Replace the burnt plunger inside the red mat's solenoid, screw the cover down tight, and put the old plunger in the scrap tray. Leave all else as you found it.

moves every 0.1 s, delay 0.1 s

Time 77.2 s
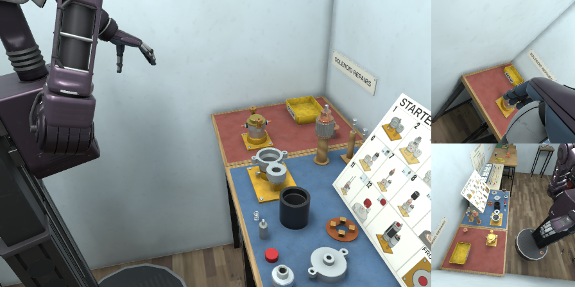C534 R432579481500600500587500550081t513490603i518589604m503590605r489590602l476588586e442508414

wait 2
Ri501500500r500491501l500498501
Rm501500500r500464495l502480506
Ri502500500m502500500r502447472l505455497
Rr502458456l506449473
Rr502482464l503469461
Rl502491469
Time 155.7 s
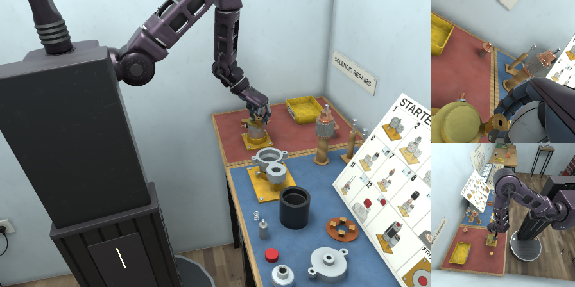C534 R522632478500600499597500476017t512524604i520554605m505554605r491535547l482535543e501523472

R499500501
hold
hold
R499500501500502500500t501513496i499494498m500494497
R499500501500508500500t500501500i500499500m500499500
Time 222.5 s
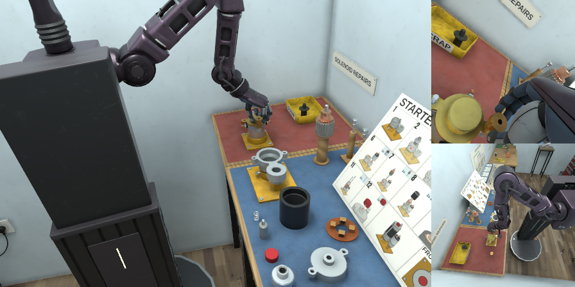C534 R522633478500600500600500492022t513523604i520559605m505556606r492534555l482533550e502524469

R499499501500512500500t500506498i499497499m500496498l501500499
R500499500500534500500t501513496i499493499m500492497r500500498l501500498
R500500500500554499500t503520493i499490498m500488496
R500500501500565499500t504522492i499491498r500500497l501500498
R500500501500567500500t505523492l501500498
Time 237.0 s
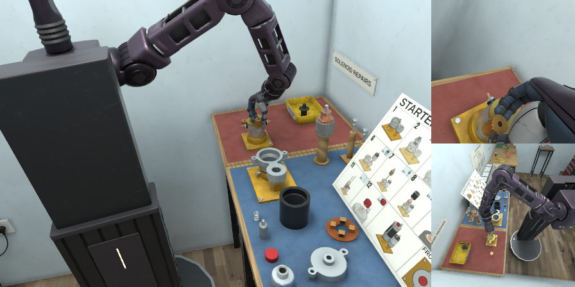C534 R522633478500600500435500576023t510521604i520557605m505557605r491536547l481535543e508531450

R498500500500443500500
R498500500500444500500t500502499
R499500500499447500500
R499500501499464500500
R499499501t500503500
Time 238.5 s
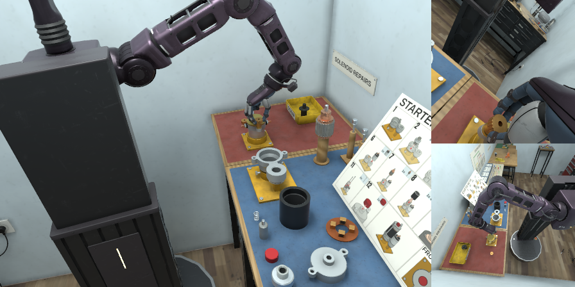C534 R522633478500600500401500488018t512523604i520553605m505553605r491534554l482533549e510536465

R498499500500520500500i497485495m500486494r500500498l501501498
R498499501500533500500t504526490r500500498l501501498
R498499501500544500500r500500498l500500498
R499499501500550500500t507527489m498486493r500500498l500500498
R499499501500550500500
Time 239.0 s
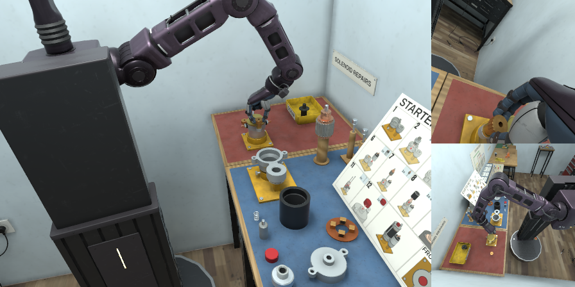C534 R521633478500600500408500538016t508523604i520551605m506553605r491534551l482533546e510535460

R500499501500550499500t510527489r500501498l500501498
R500499502500551499500
R500499500500550500500
R499499499500547500500t513526490i498485494m501488495r500501498l500501499
R497499498500531500500t514525490i498484493m501490496
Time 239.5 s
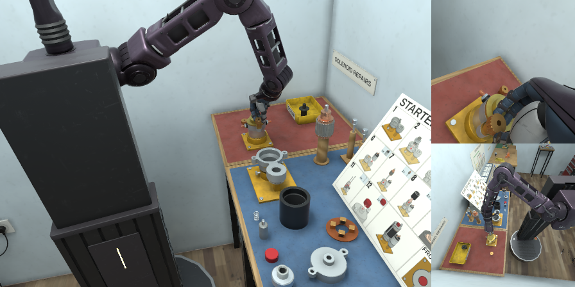C534 R522633479500600500468500595012t505526603i520553606m504550604r491535548l482534543e507530447

R496498498500514500500
Rt516524491i495483493m499489495r500501499
R496499499
Rt517524490r500501500
Rt509513497i499490497m501494498
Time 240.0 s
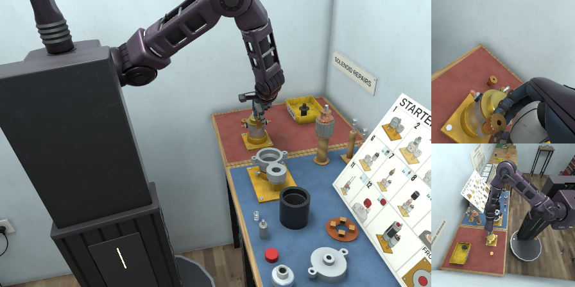C534 R522633478500600500488500599013t505526603i519553606m504551604r492536547l482535543e506529439

Rt500501500i501499500m501500500r500499500
Rt500498500i501502500m501502500r500499500
R497499499t500496500i501504500m500504500
Rt503490500i501509499m500509500r500500501l500500501
Rt505491501i500508499m501510500r500499505l501497503
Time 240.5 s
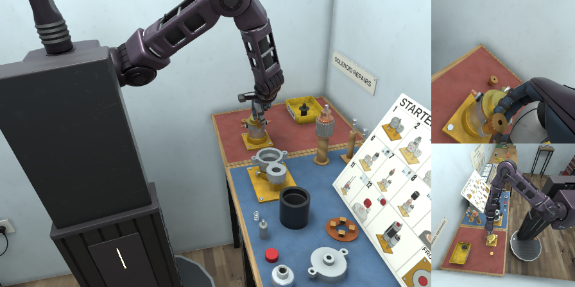C534 R522633478500600500488500599021t505523603i521557606m504556605r492535547l482535543e506529439

Rt506495501i499505500r500499504l500499503
Ri499501500m501502500l501498503
R499498502500486499500t503500500r500500502l500500504
R499497502500463499500t502500500i500499500
R499497501499445500500m500499500r500500502
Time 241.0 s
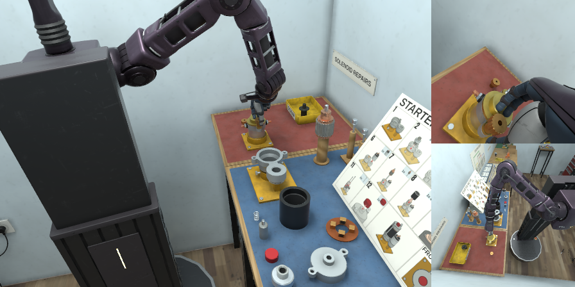C534 R522633478501600501476500597035t512516604i520563605m505563605r492534552l482533548e506529441

R498497501499437501500r500500502l500500501
R498496500499437500500
R498495499500436500500r500500502l501500501
R498495500500436500500
R499496500500436500500
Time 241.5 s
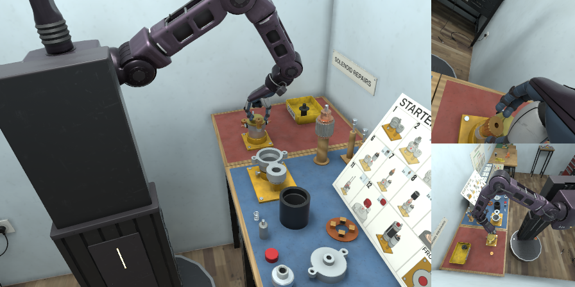C534 R522631478500600501404500527034t512516604i520563606m505563605r492534555l482533550e509533459

R499496500499437500500
R499496500499437500500
R498495500500437499500
R499495500500437499500
R499495500500436499500e490488509
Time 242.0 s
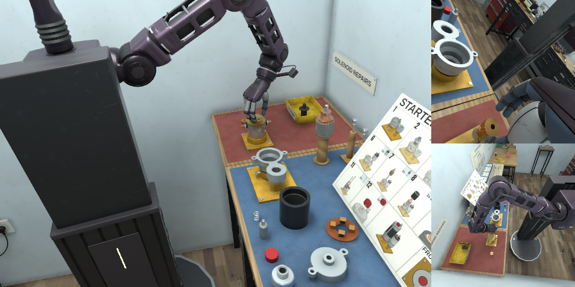C534 R522629478500600501431500427034t512516604i520563606m505563605r492534555l482533550e507533469

R499496500499436500500
R500495500500437500500
R500495500500437499500
R496494512500437499500
R489492532500437500500
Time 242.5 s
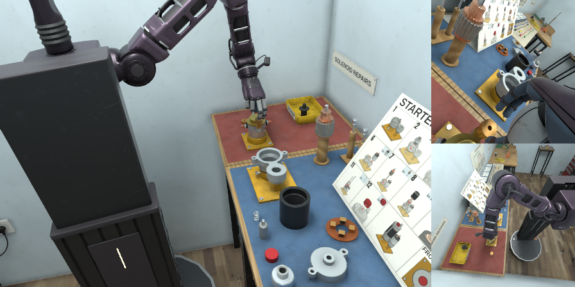C534 R522627478500600500533500406034t512516604i520563606m505563605r492534555l482533550e501524473

R485492550500437500500
R483495558500437500500
R483504558500437500500
R483516555501437500500
R486530546501449500500
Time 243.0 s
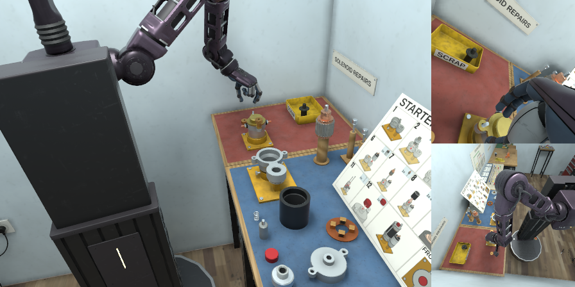C534 R514626503499600498599500485034t512516604i520563606m505563605r492534555l482533550e495520479

R490543534501472500500
R495546520
R498541510
R500527503
R499513499
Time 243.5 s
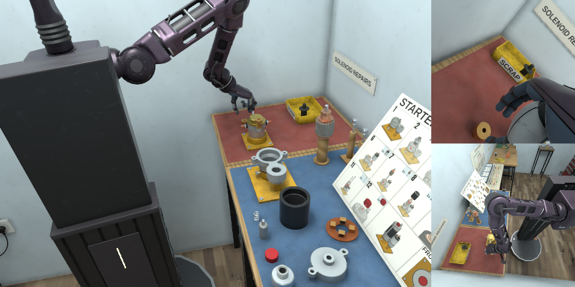C534 R511645515499600499598501520034t512516604i520563606m505563605r492534555l482533550e505540485

hold
hold
R500499500
R500501500t500504500i500494500m500495500
R500506500
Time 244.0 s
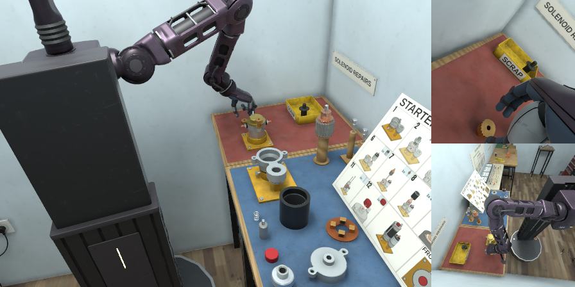C534 R511647515500600499598500520034t512516604i520562606m505562605r492534555l482533550e507544485

R499512500t500504500i500494500m500495500
R499516500t500504500i500494500m500495500
R499516499i500494500m500495500
R500512499501500499500t500504500i500494500m500495500
R499507499t500504500i499499499m499500500
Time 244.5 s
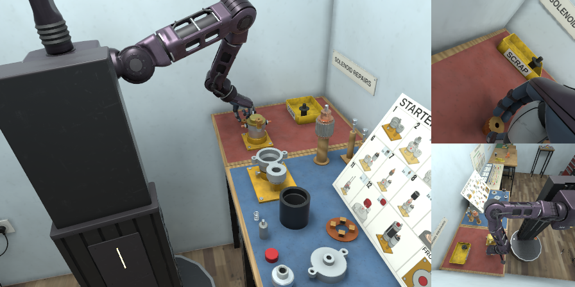C534 R511653515500600499598500520020t513521604i521553606m505554605r492534555l482533550e509551484

Rt501508498i499495498m500497498r500500499l500500499
Rt502517495i498491497m500492497r500500497l500500498
Rt502523492i498486496m500488495
R499498500r500500498l500500498
R499489500i497486495r500500498l501500498
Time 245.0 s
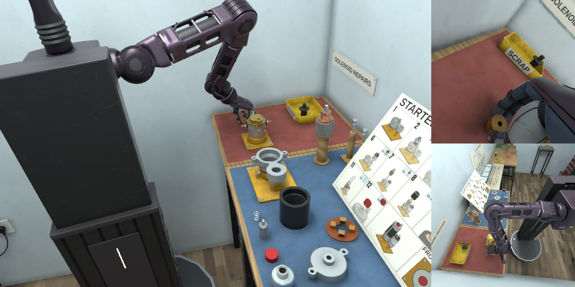C534 R511654515500600500598500520017t512523604i521552606m505553605r492534553l482533548e510553484

R499478500t503523491i497487495r500500498
R498465500r500500498l500500498
R499456499500501500500
R501447495m499489495r500500498l500500498e474441494
R505444488499502500500e470439486
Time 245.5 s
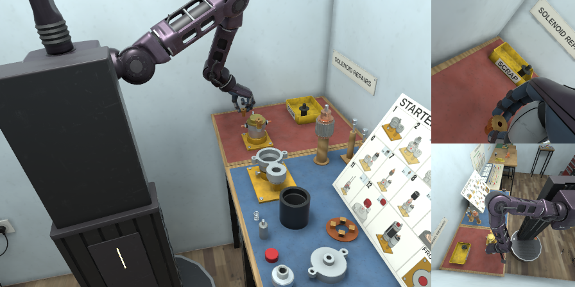C534 R511640515500600501598500519016t512523604i521551606m505553605r492534550l482533546e505539484

R511456473499502500500e476450476
R517475461500503500500t504523492r500501498l500501499e489470470
R517497462
R512510473
R505512487499501500500
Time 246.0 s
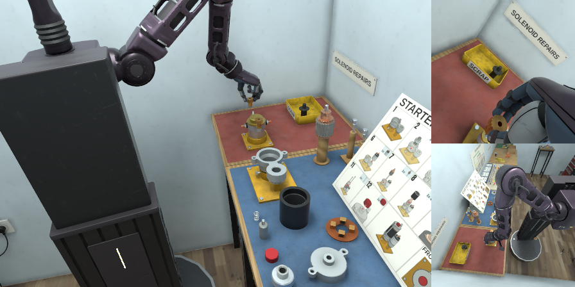C534 R518626500500600501599500516016t512523604i521551606m505553605r492535548l482534544e497519473

R501505496m500489496r499501499l500501499
hold
R498499500
hold
hold
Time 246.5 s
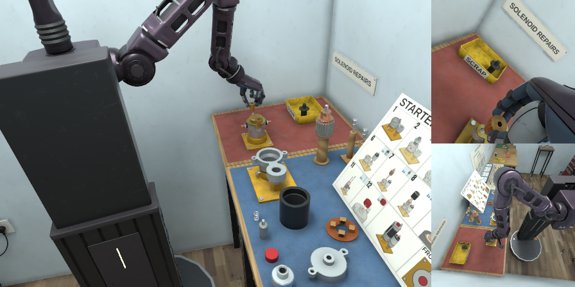C534 R519628498500600500599500515016t513523604i521551606m505553605r491536547l482535543e499522472

hold
R500500500
hold
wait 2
R499499501
R500500502
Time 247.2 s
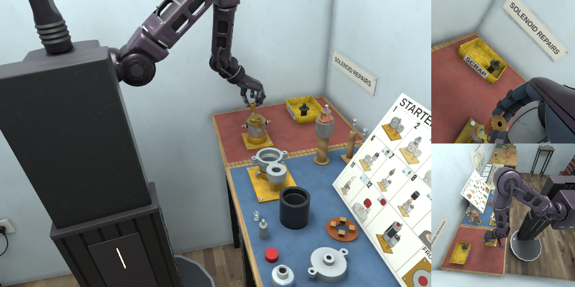C534 R519629498500600500599500515016t513523604i521551606m505553605r491536547l482535543e500522472

R500502502
R499506501
R499508500
R498508500
R499505500500502500500
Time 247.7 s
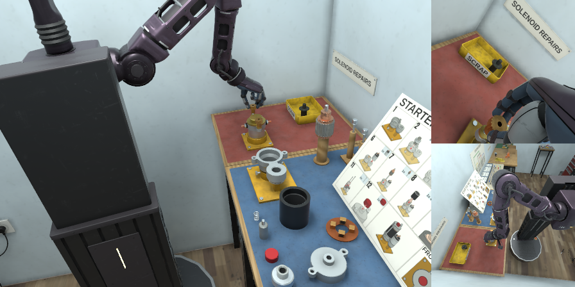C534 R519631499500600500599500515016t513523604i521551606m505553605r491536547l482535543e501524473

R499502500500508500500
R500500501501528500500
R500500501500549500500
R500500501500563500500
R499500501500566500500
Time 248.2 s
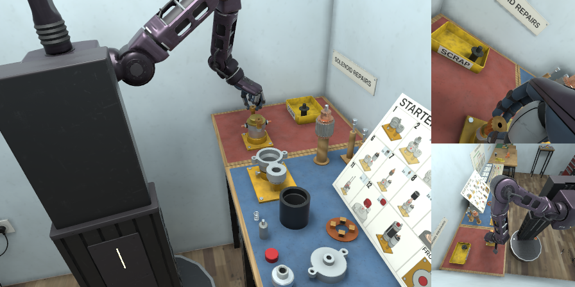C534 R519632499500600500596500471016t511522604i521550605m505552605r491536547l482535543e502527477

R499500500500566500500
R498500500500566500500e505517512
R498500500500567501500e499512517
R498500501500566500500e497510517
R498500501500566500500e501512510
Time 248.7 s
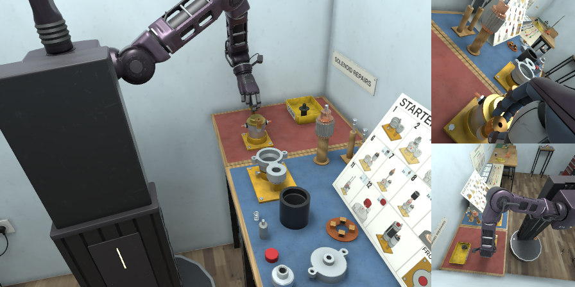C534 R519632498500600499515499401016t511523604i521551605m505553605r491536547l482535543e504535483

R498500501501566500500e504512504
R499500501501566500500
R499500502501565500500
R499500502500565500500
R499500502500566500500
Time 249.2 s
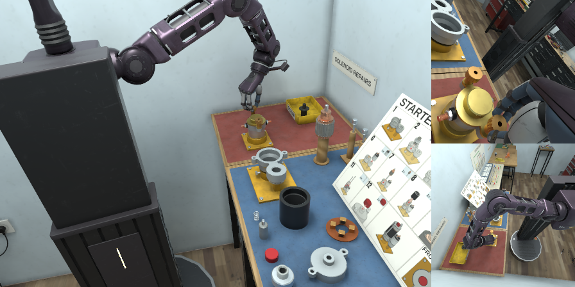C534 R519632498500600500418500443016t512524604i521552606m505553605r491536547l482535543e506539483

R499500502500567500500
R499500502500566499500
R500500501500565499500
R500500501500566500500
R500500501501566500500
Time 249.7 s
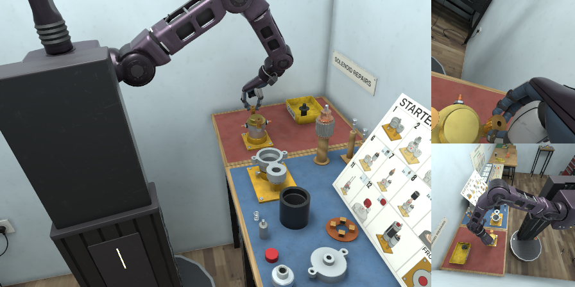C534 R519632499500600500413500549016t513523604i521552606m505552605r491536547l482535543e508535473

R500500501500562500500
R500500500500541500500
hold
hold
R500500500499500499500
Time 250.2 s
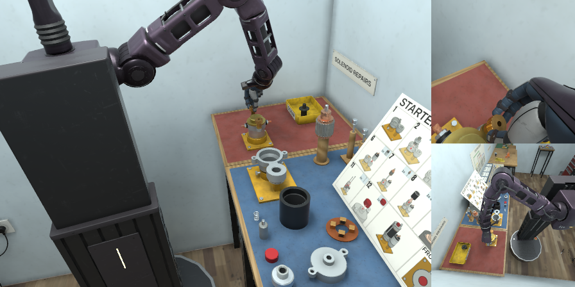C534 R519632499499600501465499594016t513523604i521552606m505552605r491536547l482535543e507529460

hold
hold
R500500500500499500500
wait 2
R500500500500497500500t501512497i498493498m500495498
R500500500500491500500t500499500i500499500m500499500
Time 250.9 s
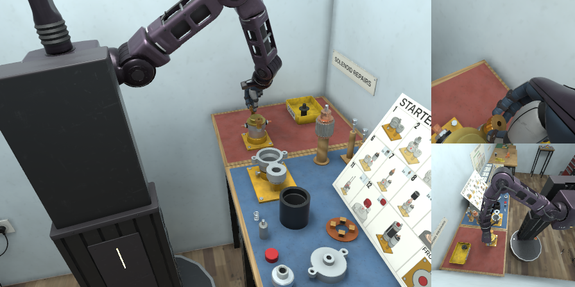C534 R519632499500600500466500594016t513523604i521552606m505552605r491536547l482535543e507529461

R499500501500471499500t500498500i500502500m500502500
R499500501500449499500t500496500i500504500m500504500
R498501500500436500500t499496500m500505500
R498501499499434500500i500502500
R498500499499434500500t499500500i500503500r500500501l500500501
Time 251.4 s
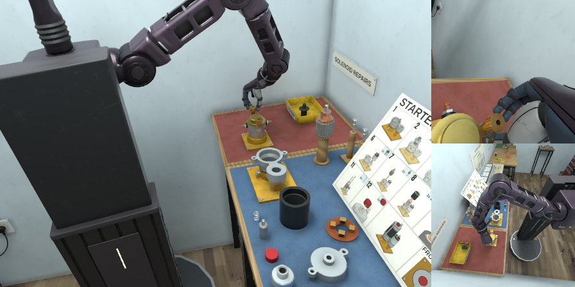C534 R519632499500600500420500561025t514519605i521556606m505557606r491536547l482535543e508533469

R498499499499435500500r500500503l500499503
R499500499500434500500t500502500i499501500r500499503l500499502
R499500499500435500500r500499505l501498504
R500500500500436500500t500501500i499499499l500500503
R499499500499435499500r500500503
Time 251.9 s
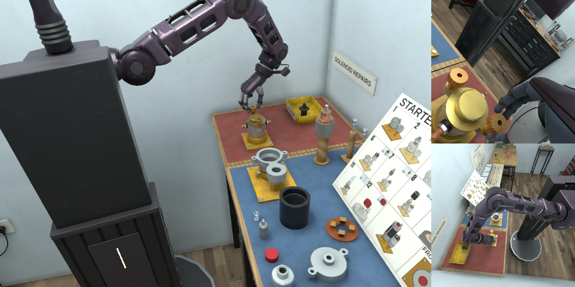C534 R519632499500600500411500454026t513520605i520559606m505558606r491535551l482534546e508540480

R499499499500435499500l500500501e488490517
R499499499500435499500r500500502l500500501
R500500499500435500500
R500500500500434499500l501500501
R500499500500435499500r500499501
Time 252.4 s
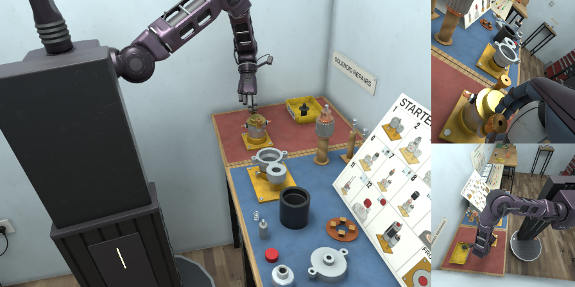C534 R519632498500600500503500400026t513520605i520558605m505558606r491534554l481534549e502534487

R499499500500435499500
R499499500500436500500l500499501
R500499500500437500500e495487492
R500499500500437500500e509493475
R499500500500439500500
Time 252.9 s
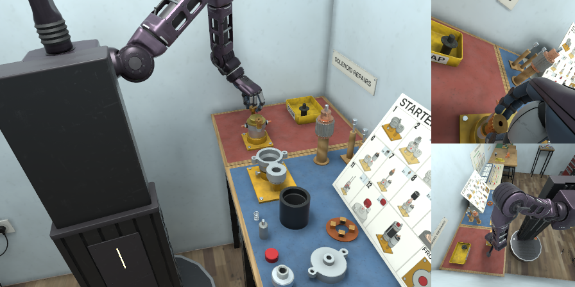C534 R519632498500600500590500457026t513520605i520558605m505558606r491533556l482533550e494525489

R498500500501458500500
R498500501501480499500
hold
hold
R499499501500500500500
